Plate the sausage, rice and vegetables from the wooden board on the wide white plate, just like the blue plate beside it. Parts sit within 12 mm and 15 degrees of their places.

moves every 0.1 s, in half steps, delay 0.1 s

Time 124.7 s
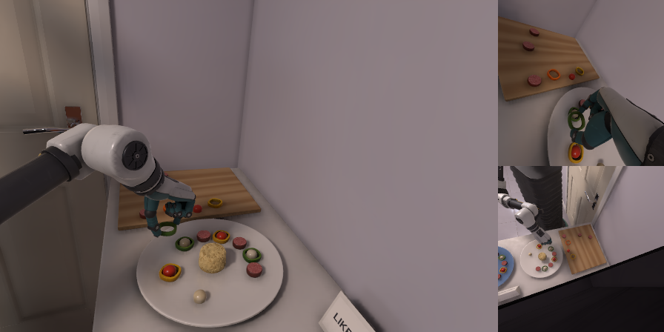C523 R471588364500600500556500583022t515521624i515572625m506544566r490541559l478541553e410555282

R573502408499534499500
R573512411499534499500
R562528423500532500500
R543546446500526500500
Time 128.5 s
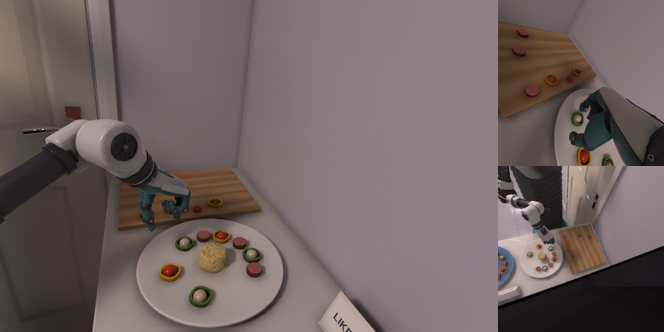C523 R465588374500600500564500577029t515516624i515577625m506544574r490540566l479539560e400564297

R430502587499482501500
R438506577500484500500
R454510557500488500500
R468512536500490500500
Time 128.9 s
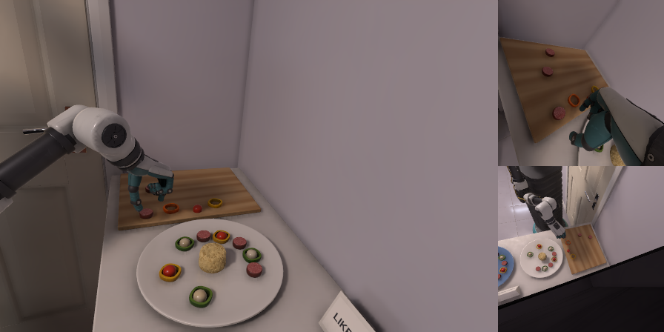C523 R452588390500600500554500584029t515516624i515577625m506544574r490540566l479539560e387569319

R485510519
R493508507
R497504503
R496502501
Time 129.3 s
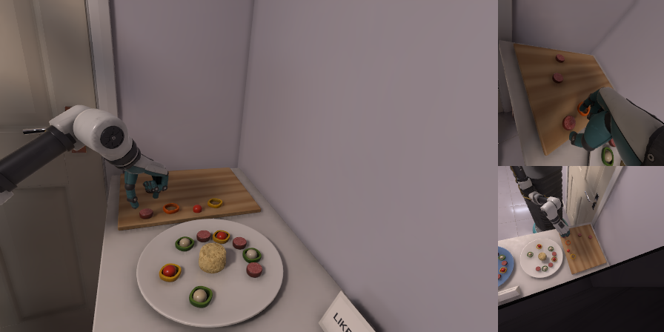C523 R448591395500600500550500586029t515516624i515577625m506544574r490540566l479539560e383569324

hold
R497500500
hold
hold
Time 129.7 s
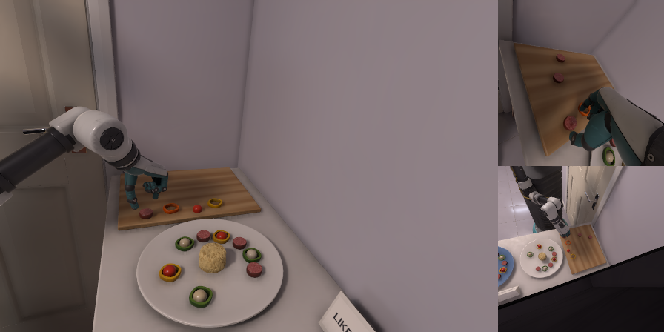C523 R448591396500600500550500586029t515516624i515577625m506544574r490540566l479539560e382569324

hold
R497510500
R496526501
R496538501t501505500i501495500m500500499r500500499l500500499
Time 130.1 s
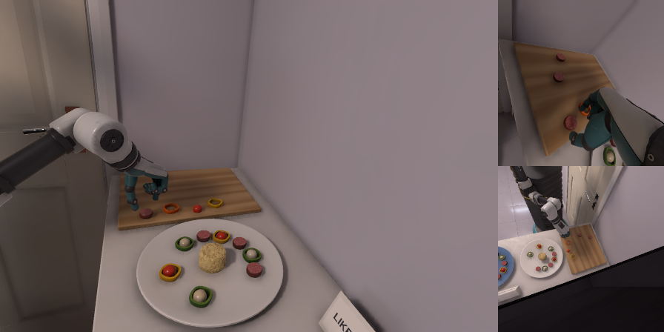C523 R448593395500600500550500586029t515516624i515577625m506544574r490540566l479539560e382569323

R497536500t500505500i500495500m499500500r499500500
R499522501t500505500i500495500
R497510500t500504500i500495500l501500500
R499502501t500503500i500495500
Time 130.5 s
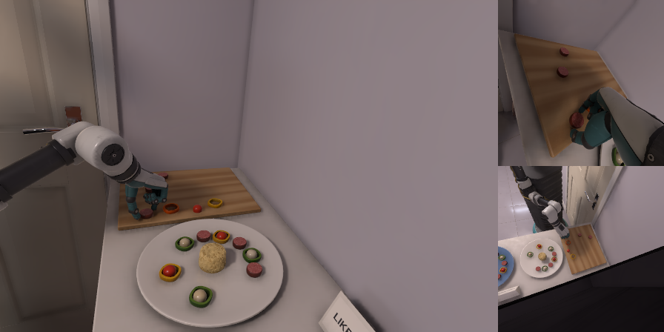C523 R448599396500600500550500586022t515521624i515572625m506544574r489540566l478539559e381570322

Rt500503500i499495500m501500500r501500500
Rt500504500i499495500
Rt500501500i500498500
Rt500505499i501495498m500500498r500500498l500500499
R497492500m500500497r500500497l500500497
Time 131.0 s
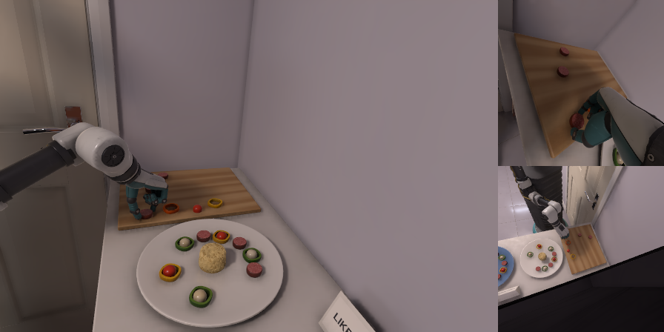C523 R448600396500600500550500586017t515523624i515568626m507543574r490540566l479539559e380570322

R499484501t501507499i501493499m500500497
R503466495500502500500m500500497r500500497l501500497
R514444480500504500500t500506499m500500497r500500497
R529436455500508500500m500500497l500501498
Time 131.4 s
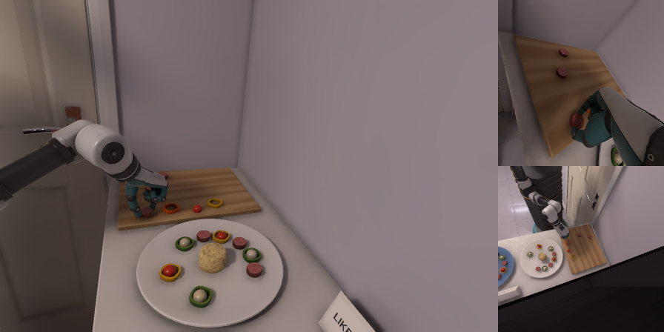C523 R448597395500600500551500586016t515524624i515567626m507544570r490540563l479539556e381570322

R545448430500510500500
R555470411500512500500m500500498r499501498l500501499
R561484403500512500500
R561492403500512500500
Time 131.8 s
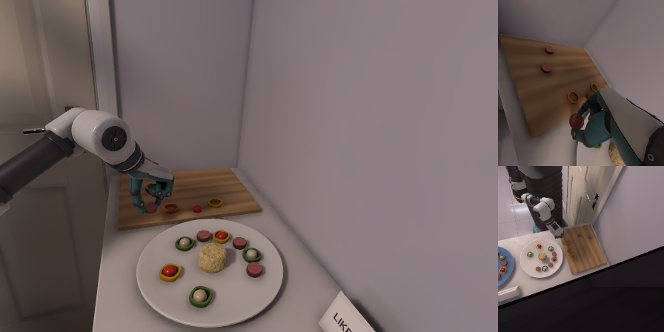C523 R456588384500600500556500583015t515524624i515566626m507544567r490540560l479540554e392568310

R561494403500512500500
R559498404500514500500
R561498406500514500500
R559504407500512500500
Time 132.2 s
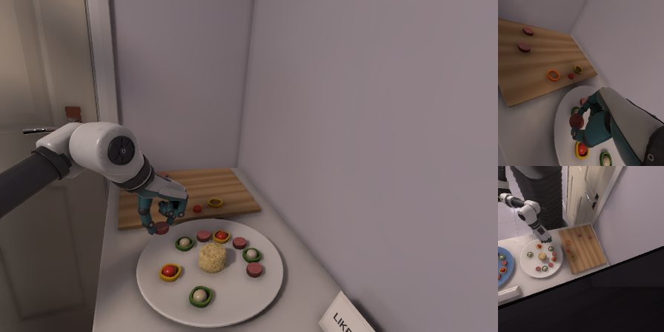C523 R468588365500600500563500578015t515524624i515566626m507544566r490541559l479540554e406558284

R558514408500512500500
R550530421500512500500
R536546444499510499500
R519552473
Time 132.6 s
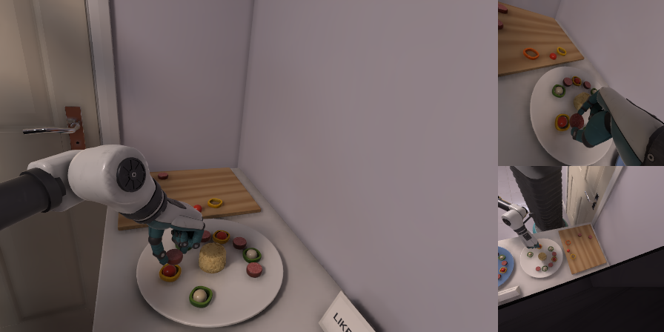C523 R479591347499600500569500573015t515524624i515566626m507544566r490541559l479540554e416539264

R505546490
R500530500
R499518501
R499510501t501503499i500497499
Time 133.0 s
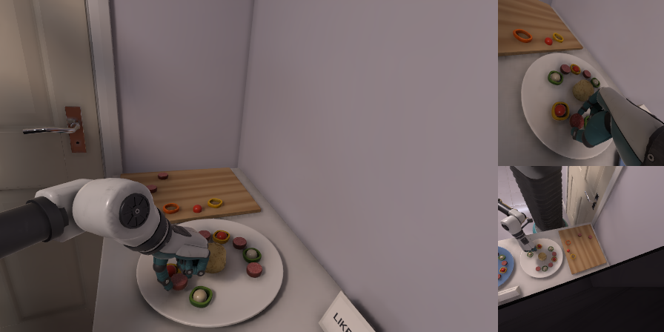C523 R482600343500600500570500571015t515524624i515566626m507544566r490541559l479540554e413543265

R499504501t499500500i500499500
R499502501t500498500i500502500
Rt500496500i500504500
Rt500494500i500508500m500500502r500500502l500500501
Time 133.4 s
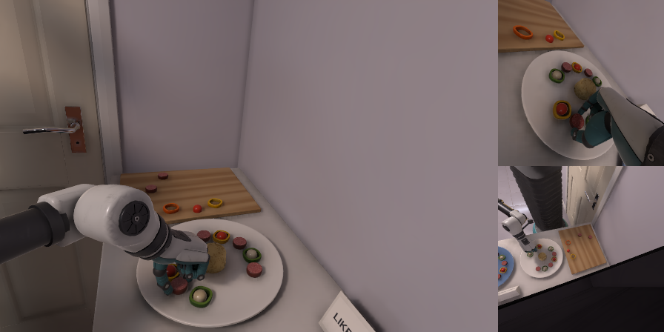C523 R482601343500600500570500571017t514523624i515568626m507544566r490541559l479540554e411545266

Rt501497500i500506500m500500505l500499503
Rm500500506l500499504
R499496501r500500502l501499504
R499486501t500501500m499500503r500500502
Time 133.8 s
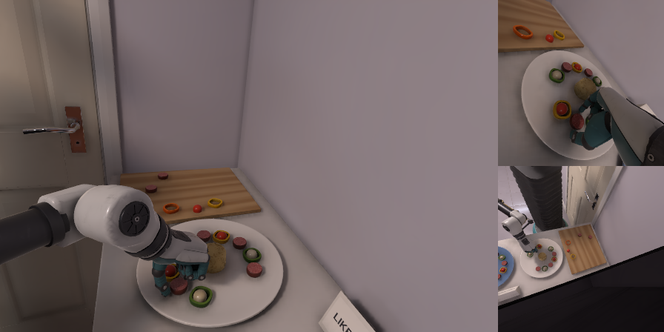C523 R482602343500600500570500571025t515519624i515575626m507543571r490541561l478540556e411545266

R496472504500498500500i500499500r500500502
R488446519500492500500m500500501r500500502l500500501
R479428540500484500500t500497500i500503500r500500502
R466432570500478500500
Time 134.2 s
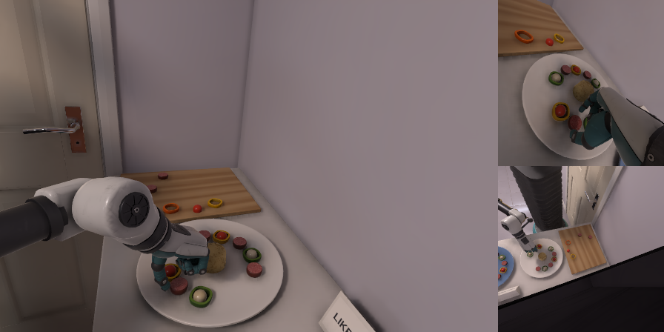C523 R481597344500600500569500572024t515519624i515574626m506543574r490541564l479539559e414542264

R454454595500474500500r500500501
R444478612501472501500
R442490616500470500500
R442496616500470500500
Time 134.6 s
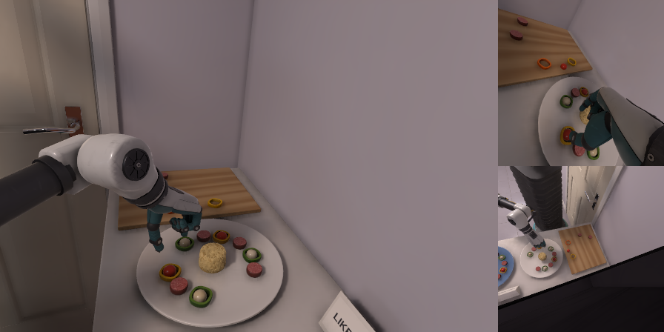C523 R473588360500600500557500582029t515517624i515577626m506543574r490541565l478539559e412551277

R442498616500470500500
R442498616500472500500
R444498614500472500500
R441496614500472500500
